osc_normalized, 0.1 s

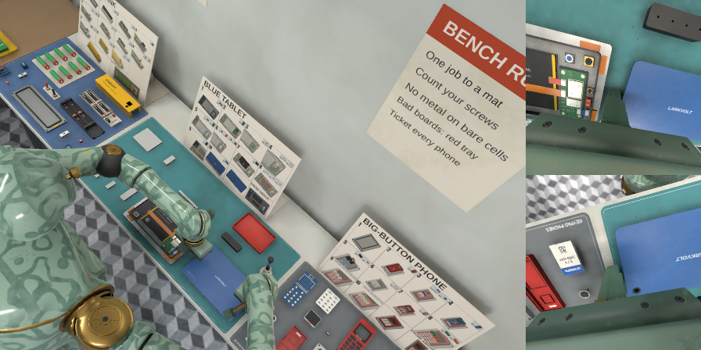R 404 -385 16, 0 0 -100, 1 100 0, 0. L 405 -140 16, 0 0 -100, -1 -100 0, 0. Base. Camera 57 -499 1282, 48 27 -84, 68 -72 15

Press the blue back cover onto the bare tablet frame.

[0.000, 0.000, 0.000, 0.000, 0.000, 0.000, 1.00, 0.000, 0.000, 0.000, 0.000, 0.000, 0.000, 1.00, 0.000, 0.000, 0.000]
